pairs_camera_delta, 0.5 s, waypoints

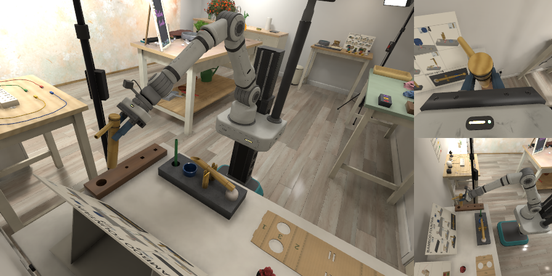R -304 -14 697, -65 74 -19, -71 -50 49, 33. Base. Camera 647, 10 -82 -56

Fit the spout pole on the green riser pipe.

position x=+101 y=-56 z=+11 rotation rx=+1.6 ry=-28.9 rz=-16.9 grip=-11
